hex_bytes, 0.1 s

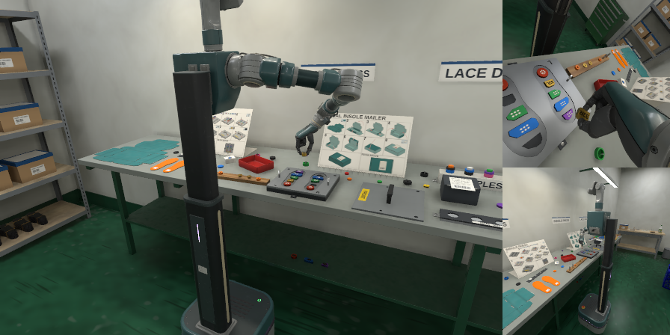R 233 472 1422, 1 100 1, -100 1 4, 8, tips 15 31 124, 15 63 125, 7 45 63, -10 43 56, -22 42 51. Base. Camera 603, -2 35 93, 100 4 0

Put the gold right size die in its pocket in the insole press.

9158168337F87F862DFFF800800800800800800800800800800800800800800800800800800
